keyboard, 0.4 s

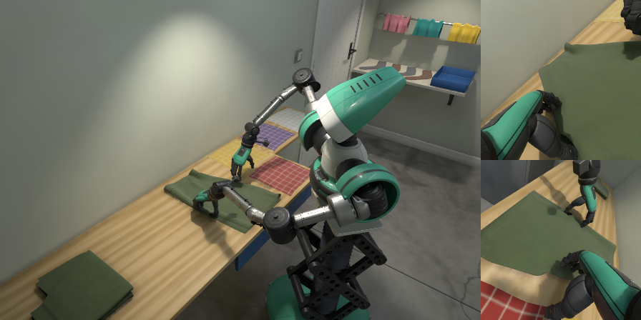R 36 997 1382, 17 97 18, -68 25 -69, 83, tips 15 -2 124, 21 96 125, 4 96 125, -12 97 122, -27 95 107. L -131 1046 1162, -1 100 0, 74 1 -67, 84, tips 15 2 124, 21 -96 125, 4 -96 125, -12 -97 122, -28 -96 107. Base. Camera 1924, 1 56 83, 100 -1 0

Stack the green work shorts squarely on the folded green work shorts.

R> a5 s7 k1 e14 j3 x1 L> x2 index 0 1 1
